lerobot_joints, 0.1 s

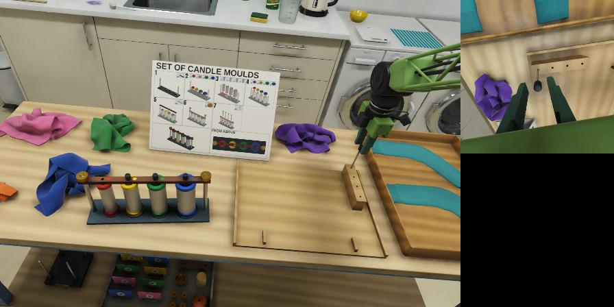R joints 17 41 85 0 54 90, 908 -263 138, -1 0 -100, -96 29 1, 36. Torso joints 570. Base. Camera 396 417 760, 66 -31 -68, -36 -93 8
{"j1.pos": 17.2, "j2.pos": 41.5, "j3.pos": 85.1, "j4.pos": 0.0, "j5.pos": 53.8, "j6.pos": 89.6, "grip.pos": 34, "t1.pos": 570.0, "forward.pos": 0.0, "left.pos": 0.0, "turn_left.pos": 0.0}

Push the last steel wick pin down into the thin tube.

{"j1.pos": 17.2, "j2.pos": 41.6, "j3.pos": 85.3, "j4.pos": 0.0, "j5.pos": 53.3, "j6.pos": 89.6, "grip.pos": 34, "t1.pos": 570.1, "forward.pos": 0.1, "left.pos": 0.1, "turn_left.pos": 0.0}
